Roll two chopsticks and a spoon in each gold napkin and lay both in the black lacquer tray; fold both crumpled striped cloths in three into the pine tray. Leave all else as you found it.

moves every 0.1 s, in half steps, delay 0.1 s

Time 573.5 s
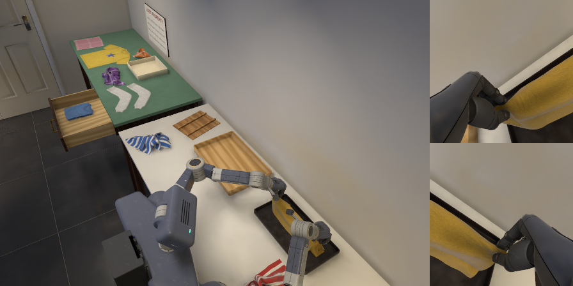C541 R612799434512599507586486549000t514534626i519549625m505551626r487547622l472549609e568791351 L579799490512599507414514451000t513465625i523452625m503450626r487453622l472451609e478766505

R522504512503500496500 L522504512502500498500
R524506512 L526504515503500496500
R526508515503500496500 L526506515
R526506515 L524506514503500496500
R522508512 L522508514
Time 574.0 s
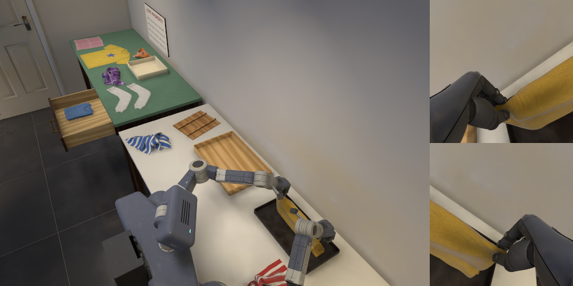C541 R618800438514599508586484549000t514534626i519549625m505551626r487547622l472549609e568791354 L586800494514599508414516451000t513465625i523452625m503450626r487453622l472451609e482767503

R518508511503500496500 L518508511503500496500
R513508508 L513510506e511502494
R506510503 L508510503501500496500e507500497
R500512500500500498500 L502510500e502506498
R496514497501500496500 L496512497
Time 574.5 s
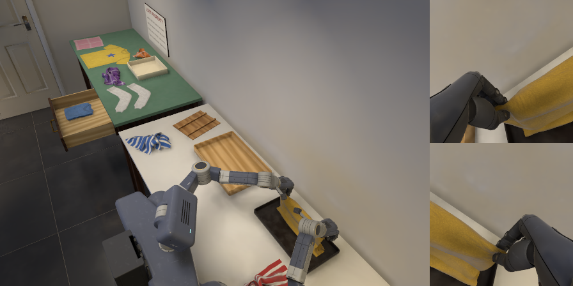C541 R623803441516598509585481549000t514534626i519549625m505551626r487547622l472549609e568791356 L591803497516598509415519451000t513465625i523452625m503450626r487453622l472451609e484768501

R494516497 L493516495502500498500
R493520495502500498500 L490520496
R491520492 L489520494500498498500
R489518492 L489520494
R489518494e495508491 L489518494
